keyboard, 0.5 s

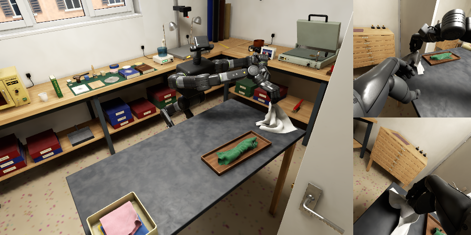R 550 658 1138, 23 96 -18, 66 -29 -70, 0, tips 13 45 122, 24 51 124, 3 54 125, -13 49 122, -27 51 110. L 524 637 1374, -58 70 -43, -44 17 88, 38, tips 15 -20 124, 21 -73 125, 4 -73 125, -12 -74 122, -28 -75 109. Base. Camera 823, -4 54 84, 100 8 0

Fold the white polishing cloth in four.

R> a24 r88 w10 k7 e2 l6 L> a3 s2
